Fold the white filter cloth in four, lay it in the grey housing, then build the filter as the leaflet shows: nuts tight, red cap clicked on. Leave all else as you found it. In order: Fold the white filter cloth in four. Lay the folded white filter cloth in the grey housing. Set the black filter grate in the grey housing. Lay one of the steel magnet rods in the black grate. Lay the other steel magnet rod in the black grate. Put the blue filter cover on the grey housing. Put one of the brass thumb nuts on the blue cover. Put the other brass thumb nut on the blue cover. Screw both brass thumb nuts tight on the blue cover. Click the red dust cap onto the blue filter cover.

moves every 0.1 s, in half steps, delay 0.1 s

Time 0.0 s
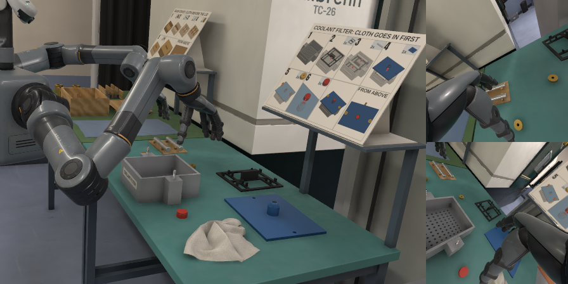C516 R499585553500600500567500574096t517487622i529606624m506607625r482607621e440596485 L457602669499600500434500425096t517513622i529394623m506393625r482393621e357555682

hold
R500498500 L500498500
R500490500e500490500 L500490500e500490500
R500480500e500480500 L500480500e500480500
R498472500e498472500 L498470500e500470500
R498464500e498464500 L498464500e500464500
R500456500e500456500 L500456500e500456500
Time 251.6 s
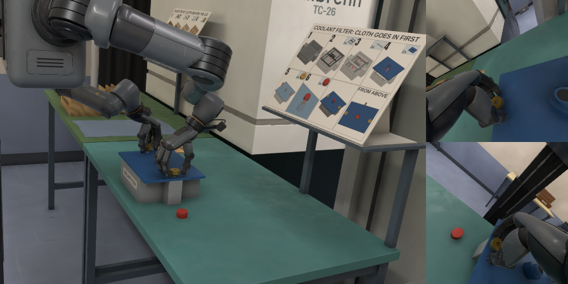C516 R485616568499600501417500445038t517520623i526574624m506574624r485575621e503527505 L458616620500600500446500416038t517481623i526426625m506426624r485426621e363561638

R500498500498398500500
R500498500498418500500
R500498502500458498500
R502498500500488498500 L500500498
hold
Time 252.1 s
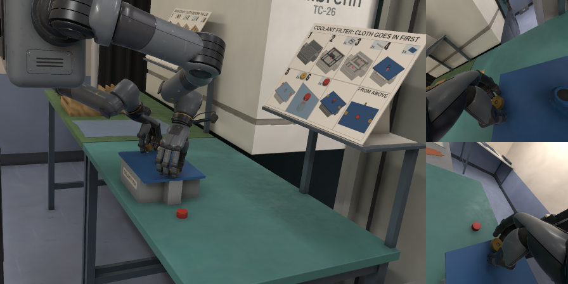C516 R485616568499600500468500405038t517520623i526574624m506574624r485575621e500525517 L458616620500600500446500416038t517481623i526426625m506426624r485426621e363561638

hold
Rt500505500i500496500m500495500r501494500 Lt500495500i500505500m500505500r500505500
hold
Ri500496500m500495500r501494500 Lt500495500i500505500m500505500r500505500
Rt500503500i500496500m500495500r501494500 Lt500496500i500505500m500505500r500505500
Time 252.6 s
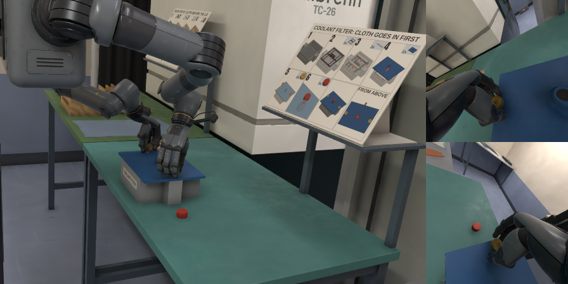C516 R485616568499600500468500405030t517524623i526570624m506570624r485569621e500525517 L458616620500600500446500416030t517477623i526430625m506430624r485430621e363561638

Rt500503500i500496500m500495500r501494500 Lt500496500i500505500m500505500r500504500
Rt500503500i500496500m500499500r501494499 Lt500496500i500505500m500505500r500504500
Rt500499500i500496500m500501500r501494499 Lt500497499i500503499m500501499r501506500
Ri500496500r501494500 Lt501484495i499509497m500504498
Rt500505499i500499499m500497499r500499500 Lt503471490i499516495m500508497
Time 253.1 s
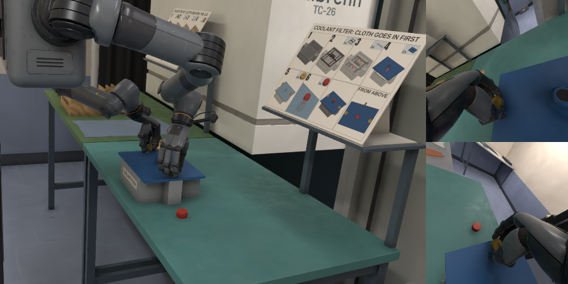C516 R485616568499600500468499405026t517524624i525565625m506568625r486559621e500525517 L458617620500600500446500416022t517473623i525435625m506434624r486438621e363561638

Rt501518495i499492497m500493498 Lt504467487i499518493m500510496
Rt502522494i499490497m500493498r500502500 Lt504468487i498519493m500511496
Rt502522494i499489497m500493498 Lt504468487i498520493r500501500
R498500500500520500500t502522493i499488496m500492497 L500500502500520500500
R498500500500560500500t503524492i499487496m500491497e506504477 L500500502500564500500r500501500
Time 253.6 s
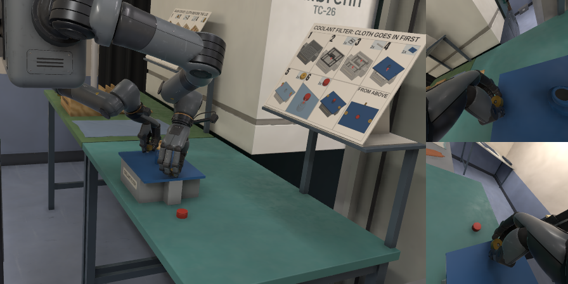C516 R486616568500600500463500407021t517528623i525564624m506567625r486560621e500525517 L458617620500600500441500419020t516472623i525436624m506434624r486440621e362560639

R498502500502594500500t503523492i499488496 L500500502500598500500
R498502500502606500500t503525491i499487495 L500500502500610500500e477386568
R498500500500606500500t503528489i499484494m500489496 L502500502500614500500
R498502502500606500500t504531488i499483494e512500423 L502500500500614500500
R498502504502596500500 L502500500498602498500
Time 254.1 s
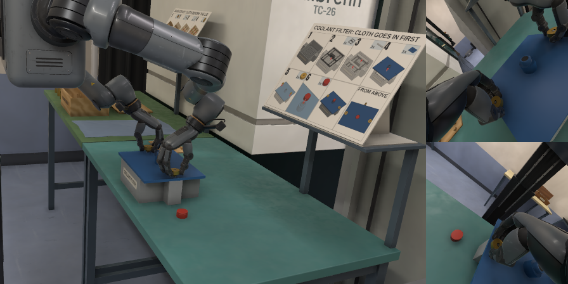C516 R485616568500600499403500476021t517529623i525564624m506567625r486560621e503527500 L458617620499600501400499504020t515472623i525436624m506435624r486440621e360532655

R500500504502574502500 L504500502498580498500t506467486i499518493
R500500504502558502500e502496448 L504500502498562498500
R500502504502552500500 L504500500498556500500
R500500506502550500500 L504500500500554500500e568440517
R502500506502546500500 L504500500500548500500
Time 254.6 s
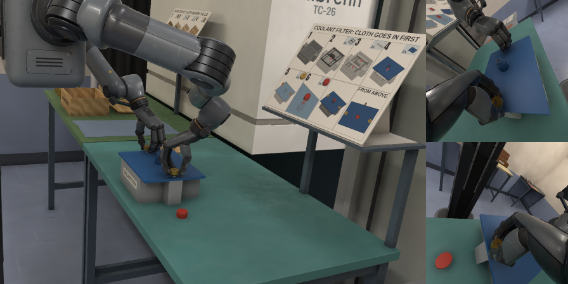C516 R485616568499600499404499529020t517529623i525564624m506567625r486560621e504526488 L457617620500600500417500556020t516472623i525436624m506435624r486440621e371516661

R502500504502540498500 L504500500500544500500e563458507
R502500504500538498500e500486474 L506500500500542500500e542484503
R502500506500540500500 L504500498500544500500
R504502506502542498500 L506500498498546500500e516526499
R504502504502550498500 L506498498498554502500
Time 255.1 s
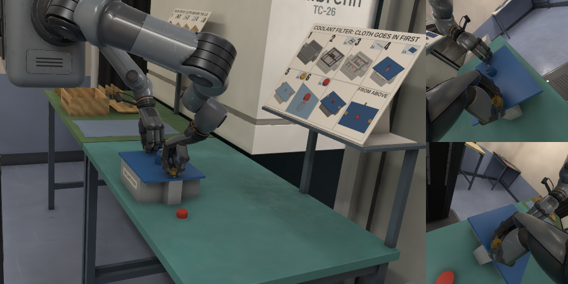C516 R485616568499600499423500564020t518529623i525564624m506567625r486560621e503524479 L457617621500600501446500584020t517472623i525436624m506435624r486440621e384509663

R506502504500560498500 L506498496500564500500
R506502504500564498500 L506498496500570500500
R502500504502564498500e471544442 L506498496500572500500
R502500504502566498500 L506498496500572500500
R504500504502568498500 L505498494500574500500e559518487
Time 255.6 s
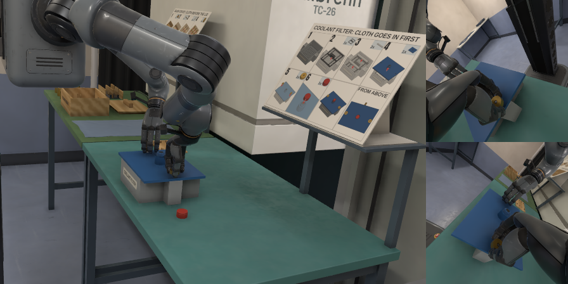C516 R485616568499600499470501595020t518529623i525563624m506567625r486560621e500525468 L458617621500600501503499600020t517472623i525436624m506435624r486440621e392516662

R502502504502580496500 L504498494500586500500
R502502504502594496500 L504498494500600500500
R504500502502604496500 L504498494500610502500e576512474
R506500502500608498500 L504498494500612502500
R506500502500608498500 L502498494500612500500e562502473
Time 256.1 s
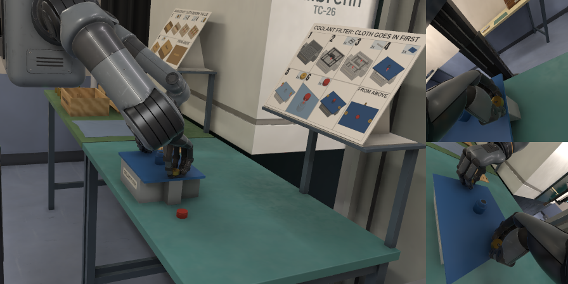C516 R485616569498600500559501581020t517529623i525563624m506567625r486560621e476557458 L458617621500600500585500553020t518472623i525435625m506435624r486440621e412521655

R506498500500608496500 L501498492500612500500
R504498498498608496500e428578582 L501498492502582500500
R504498498498606496500 L501498492502536500500
R502498498498576496500t503531487m500488495
R502498496498534498500 L500498494
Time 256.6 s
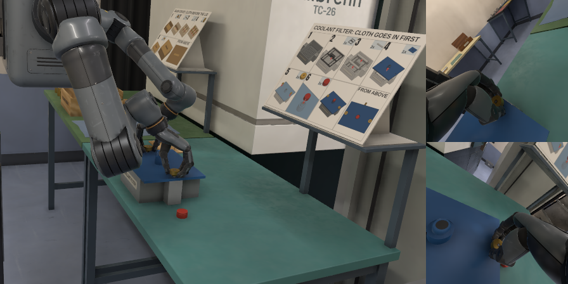C516 R485616569499600500600501502020t517529623i525563624m506567625r486560621e458576477 L458617621500600500600500499020t518471623i525435625m506435624r486440621e419521652

R502498496500506500500
hold
R500500496500500500500 L500498496
hold
hold
